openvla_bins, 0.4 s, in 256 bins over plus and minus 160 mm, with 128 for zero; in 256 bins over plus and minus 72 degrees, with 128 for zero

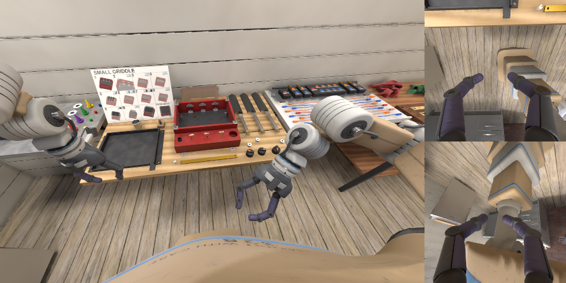R 94 190 391, -51 81 30, 76 58 -27, 26, tips 0 -22 146, 0 21 147. L -315 111 429, 0 64 77, 99 -12 10, 44, tips 0 31 146, 0 -30 147. Base. Camera 1456, 0 -64 -77

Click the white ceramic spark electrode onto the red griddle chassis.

116 124 124 136 116 124 53 128 128 128 128 128 128 128 128 128 128 128 128 90 128 128 128 128 128 128 128 128 128
